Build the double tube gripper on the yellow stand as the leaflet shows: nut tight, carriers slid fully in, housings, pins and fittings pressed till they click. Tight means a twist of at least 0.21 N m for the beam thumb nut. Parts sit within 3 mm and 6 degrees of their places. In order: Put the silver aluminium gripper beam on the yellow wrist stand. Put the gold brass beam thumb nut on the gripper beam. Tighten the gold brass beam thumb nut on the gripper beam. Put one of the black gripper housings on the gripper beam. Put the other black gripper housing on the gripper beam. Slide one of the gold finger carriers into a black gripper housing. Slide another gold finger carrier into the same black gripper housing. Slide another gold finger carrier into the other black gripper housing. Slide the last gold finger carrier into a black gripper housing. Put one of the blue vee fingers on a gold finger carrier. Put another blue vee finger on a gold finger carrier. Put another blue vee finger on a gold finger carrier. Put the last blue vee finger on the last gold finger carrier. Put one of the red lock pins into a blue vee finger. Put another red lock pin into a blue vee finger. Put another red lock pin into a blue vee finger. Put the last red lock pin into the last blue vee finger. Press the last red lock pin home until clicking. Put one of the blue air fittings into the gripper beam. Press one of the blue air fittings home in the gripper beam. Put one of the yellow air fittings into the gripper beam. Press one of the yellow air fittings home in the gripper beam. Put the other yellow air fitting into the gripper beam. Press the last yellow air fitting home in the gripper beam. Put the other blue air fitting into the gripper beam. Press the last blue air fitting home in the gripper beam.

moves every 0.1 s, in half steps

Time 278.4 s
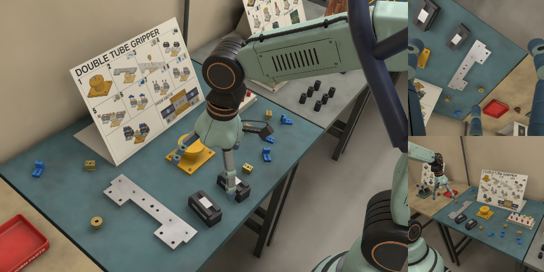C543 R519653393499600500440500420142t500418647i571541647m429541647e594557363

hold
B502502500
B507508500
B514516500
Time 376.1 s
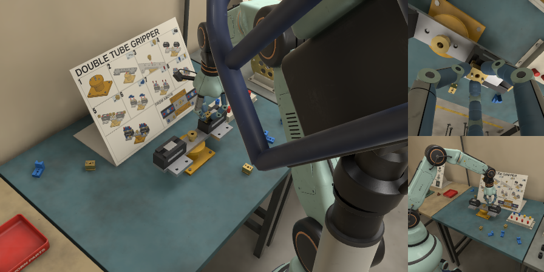C543 R518686473500600500561500579019t500483647i516508646m484508646e545579403

R500498500t500497500i503502500m497502500
R500496500t500496500i503503500m497503500
R500490500i502502500
R503482501500498500500t500496500i503502500m497502500
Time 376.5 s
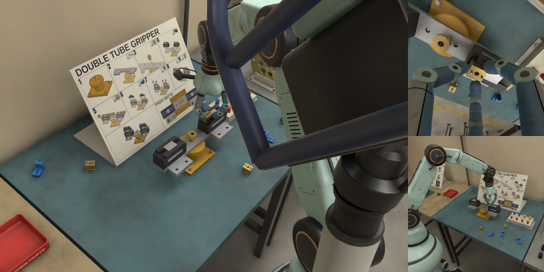C543 R519684473500600500561500579027t500479647i519510646m481510646e545579402

R518472509500486500500t500496500i502502500m498502500
R536468520500468500500i502502501m498502500
R560482536498446501500
R580502546498428501500
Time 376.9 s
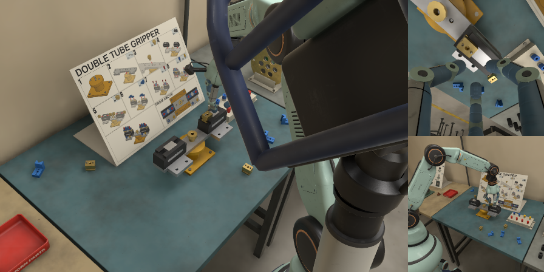C543 R528679479500600500535500594033t500475647i521512647m479512646e549578403

R585522548500416500500
R580534548501410502500
R572546542500410500500
R567556539500412500500
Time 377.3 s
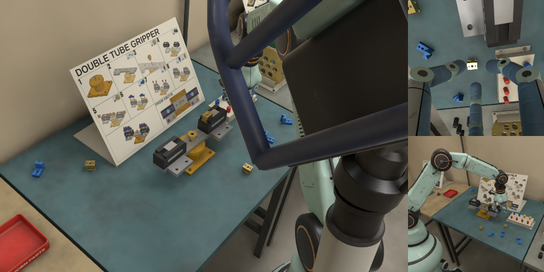C543 R545688489500600499470501595033t500475647i521512647m478512646e555583412

R558568532500418500500
R548578527502426499500
R528570516502446499500
R511550507502468499500
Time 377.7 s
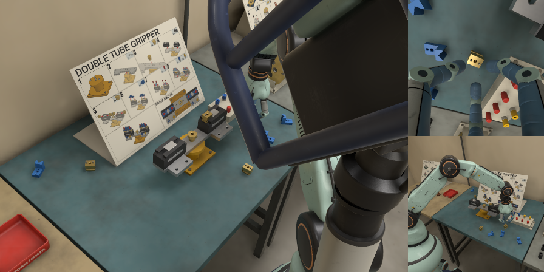C543 R554703494500600500430500571033t500475647i521512647m478512646e559592420

R503526503502486499500
R502508499500496500500
hold
R500500500
R498502501
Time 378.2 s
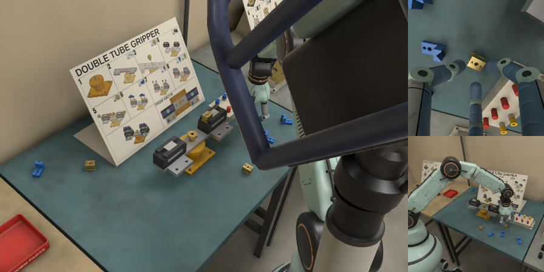C543 R554705494500600500427500568033t500475647i521512647m478512646e559594422

R500516500500496500500
R502532499503494501500
R502538499
R501532502
